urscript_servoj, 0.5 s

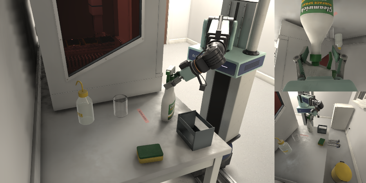R joints -34 88 12 28 -50 -93 91, 547 125 197, 36 -68 -64, 86 51 -5, 72. Torso joints 630. Camera 1197 771 646, -51 -71 -48, -81 59 0
servoj([-0.5919, 1.5363, 0.012, 0.028, -0.8707, -1.6294, 1.5945])
rq_move(64)
set_torso([0.630])

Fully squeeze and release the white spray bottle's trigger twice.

servoj([-0.5916, 1.5370, 0.012, 0.028, -0.8677, -1.6331, 1.5934])
rq_move(149)
